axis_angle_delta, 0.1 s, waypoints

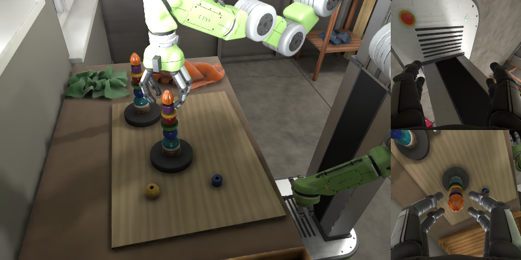R 588 61 1042, 0 1 -100, -90 44 0, 48, tips 18 -31 146, 18 32 147, -18 32 147, -18 -32 147. L 88 67 508, -33 -46 -82, 4 -88 48, 126, tips 18 74 147, 18 -74 147, -18 -74 147, -18 74 147. Base. Camera 624 698 1489, -13 -74 -66, -99 17 0

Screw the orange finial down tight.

right position: 0.0 0.0 -0.1; rotation: 0.00 -0.02 1.00 27.5; gripper: 4.4; thumb: 0.0 0.2 0.0; index: 0.0 -0.3 0.0; middle: 0.0 -0.3 0.0; ring: 0.0 0.3 0.0
left position: 0.0 -0.1 0.0; rotation: -0.06 -0.80 -0.60 0.6
base: 0.0 0.0 0.0
